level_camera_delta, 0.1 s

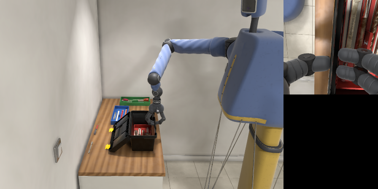R 115 933 1625, -2 100 0, -100 -2 -1, 8, tips 0 -11 158, 15 20 160, -15 20 160. Base. Camera 1061, 1 39 92, 100 -1 0

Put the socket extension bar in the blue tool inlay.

R508499500500500499492t500501499i500499499m500499499 B500500500
